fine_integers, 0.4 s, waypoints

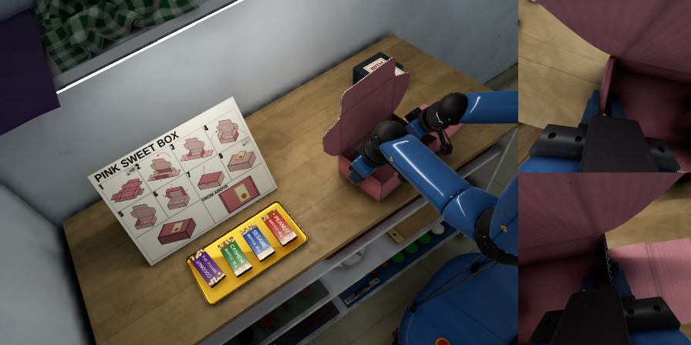R 485 -104 22, 57 -2 -82, -6 -100 -1, 28. L 476 107 49, 36 1 -93, -4 -100 -2, 21. Base. Camera 82 612 927, 55 -30 -78, -66 -72 -19
48451,-10449,2150,29924,-901,9363,2819,47640,10663,4883,-30718,651,-5764,2091,0,0,0

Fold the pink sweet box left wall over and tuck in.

48465,-10361,2128,29912,-896,9396,2276,47671,10713,5053,-30681,661,-5741,1934,24,8,2
